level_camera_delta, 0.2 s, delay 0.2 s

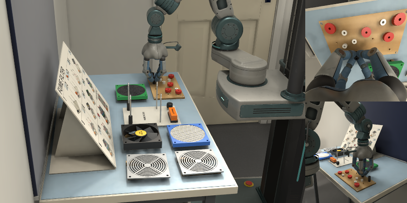R 17 656 1589, 0 100 0, -70 0 -72, 8, tips 0 -12 158, 14 0 157, 0 16 157, -14 0 157. Base. Camera 696, 1 44 90, 100 -1 0

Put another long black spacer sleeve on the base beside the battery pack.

R501426474500499500492t500510495i487500493m500485492r514500493 B500500500
